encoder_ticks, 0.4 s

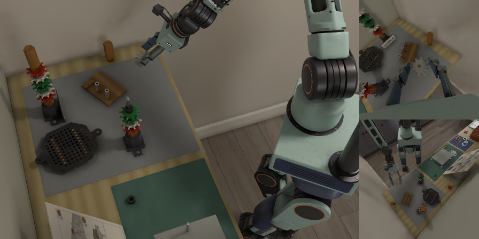R joints 63 49 54 124 -133 19 -89, 577 -101 956, 63 8 -77, 12 -99 0, 61. Torso joints 423. Base. Camera 89 828 2111, 21 -53 -83, -93 -37 0
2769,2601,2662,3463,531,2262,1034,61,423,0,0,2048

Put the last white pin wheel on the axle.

2731,2448,2740,3539,667,2262,1072,55,422,0,0,2048
